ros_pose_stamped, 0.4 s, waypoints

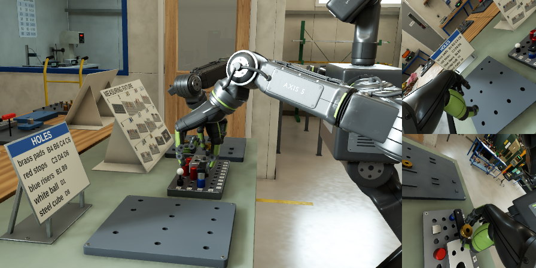R 450 -55 83, 0 0 -100, -67 -75 0, 35, tips 15 22 124, 24 72 125, 6 72 125, -10 40 66, -21 39 60. L 422 386 156, 0 0 -100, -99 17 0, 28, tips 15 -17 124, 15 -77 125, 6 -43 75, -10 -40 66, -22 -39 60. Base. Camera 296 1172 399, 14 -96 -22, -99 -15 2
right_pose: {position: {x: 0.4504, y: -0.0553, z: 0.0834}, orientation: {x: 0.934, y: -0.356, z: 0.002, w: 0.000}}
right_gripper: {position: 0.0346}
right_thumb: {thumb_x: 0.0149, thumb_y: 0.0220, thumb_z: 0.1242}
right_index: {index_x: 0.0235, index_y: 0.0716, index_z: 0.1254}
right_middle: {middle_x: 0.0061, middle_y: 0.0717, middle_z: 0.1251}
right_ring: {ring_x: -0.0100, ring_y: 0.0402, ring_z: 0.0661}
right_little: {little_x: -0.0210, little_y: 0.0390, little_z: 0.0595}
left_pose: {position: {x: 0.4223, y: 0.3861, z: 0.1564}, orientation: {x: -0.644, y: 0.765, z: 0.000, w: 0.001}}
left_gripper: {position: 0.0282}
left_thumb: {thumb_x: 0.0151, thumb_y: -0.0170, thumb_z: 0.1244}
left_index: {index_x: 0.0154, index_y: -0.0769, index_z: 0.1252}
left_middle: {middle_x: 0.0062, middle_y: -0.0434, middle_z: 0.0745}
left_ring: {ring_x: -0.0096, ring_y: -0.0403, ring_z: 0.0657}
left_little: {little_x: -0.0216, little_y: -0.0393, little_z: 0.0595}
base: {forward: 0.0000, left: 0.0000, turn_left: 0.000}

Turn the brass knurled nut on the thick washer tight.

right_pose: {position: {x: 0.4513, y: -0.0559, z: 0.0824}, orientation: {x: 0.957, y: -0.291, z: 0.004, w: -0.002}}
right_gripper: {position: 0.0350}
right_thumb: {thumb_x: 0.0146, thumb_y: 0.0216, thumb_z: 0.1242}
right_middle: {middle_x: 0.0061, middle_y: 0.0725, middle_z: 0.1252}
right_ring: {ring_x: -0.0100, ring_y: 0.0403, ring_z: 0.0662}
right_little: {little_x: -0.0207, little_y: 0.0390, little_z: 0.0595}
left_pose: {position: {x: 0.4225, y: 0.3856, z: 0.1560}, orientation: {x: -0.644, y: 0.765, z: 0.001, w: 0.001}}
left_thumb: {thumb_x: 0.0151, thumb_y: -0.0166, thumb_z: 0.1243}
left_index: {index_x: 0.0155, index_y: -0.0778, index_z: 0.1248}
left_middle: {middle_x: 0.0062, middle_y: -0.0434, middle_z: 0.0746}
left_ring: {ring_x: -0.0097, ring_y: -0.0402, ring_z: 0.0657}
left_little: {little_x: -0.0214, little_y: -0.0394, little_z: 0.0595}
base: {forward: 0.0000, left: -0.0001, turn_left: 0.000}
